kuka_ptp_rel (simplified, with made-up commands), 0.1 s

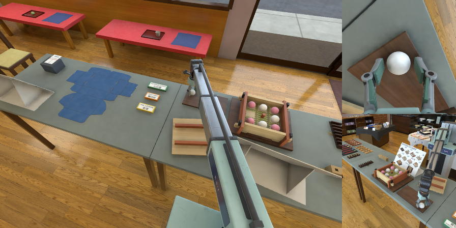R joints -22 82 225 225 0 -81 -38, 887 333 31, 0 0 -100, 86 -51 0, 60. Torso joints 704. Base. Camera 25 195 886, 57 20 -79, 33 -94 0

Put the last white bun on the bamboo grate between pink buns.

; hold
